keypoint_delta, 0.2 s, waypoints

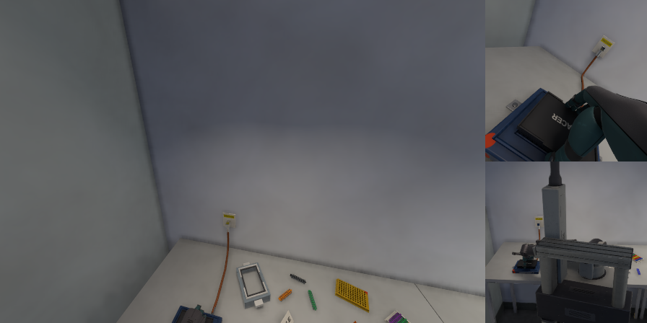R -204 826 372, -11 98 14, 21 -12 97, 87, tips 15 -5 122, 21 95 122, 4 98 122, -12 99 120, -28 92 103. Base. Camera 877, 0 34 94, 100 0 0

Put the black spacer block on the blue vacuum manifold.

R500502501498499492501499505t500491497i500511496m500512499r500510497l500509496 B500500500
